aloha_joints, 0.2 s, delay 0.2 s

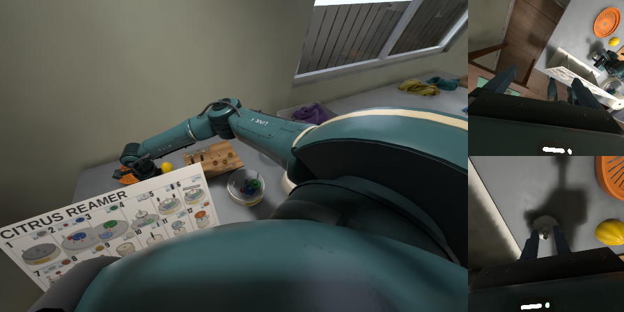R joints 76 11 -104 65 -96 69 -14, 512 -39 834, 0 1 -100, 95 -32 -1, 30. L joints 114 45 -86 72 -79 115 -149, 505 314 1252, 0 0 -100, 0 -100 0, 110. Torso joints 458. Base. Head -42 48. Camera 88 -53 1384, 50 -45 -74, -67 -74 0
[1.994, 0.785, -1.503, 1.264, -1.380, 2.007, -2.608, 1.00, 1.319, 0.186, -1.816, 1.143, -1.675, 1.200, -0.237, 0.27, 0.458, 0.000, 0.000, 0.000, -0.734, 0.838]

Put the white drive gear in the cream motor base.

[1.994, 0.785, -1.503, 1.264, -1.380, 2.007, -2.608, 1.00, 1.303, 0.179, -1.821, 1.125, -1.683, 1.185, -0.242, 0.27, 0.458, 0.000, 0.000, 0.000, -0.733, 0.838]
